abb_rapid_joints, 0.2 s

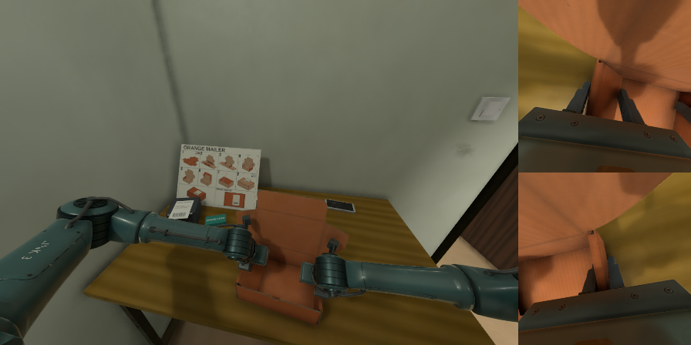R joints 71 32 -104 109 -141 75 -84, 449 -104 21, 43 -5 -90, -10 -100 0, 14. L joints 75 36 -103 110 43 -65 84, 469 95 46, 45 -10 -89, -10 -99 6, 50. Torso joints 399. Base. Head 11 29. Camera 117 17 573, 86 16 -49, 18 -98 0
T_ROB_R: MoveAbsJ [71.0,31.7,-104.1,109.1,-140.7,74.8,-84.0], vmax, fine, tool0;
T_ROB_R: g_MoveTo 13.8;
T_ROB_L: MoveAbsJ [74.6,35.5,-103.2,109.9,42.6,-65.0,83.8], vmax, fine, tool0;
T_ROB_L: g_MoveTo 50.5;
Set_torso [398.9];
Set_base [0.0,0.0,0.0];
Set_head [10.5,29.2];

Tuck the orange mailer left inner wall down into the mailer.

T_ROB_R: MoveAbsJ [70.1,31.5,-105.0,108.5,-143.1,74.4,-83.0], vmax, fine, tool0;
T_ROB_L: MoveAbsJ [73.3,32.5,-104.5,107.1,41.1,-67.2,83.9], vmax, fine, tool0;
T_ROB_L: g_MoveTo 50.0;
Set_base [0.1,0.0,0.0];
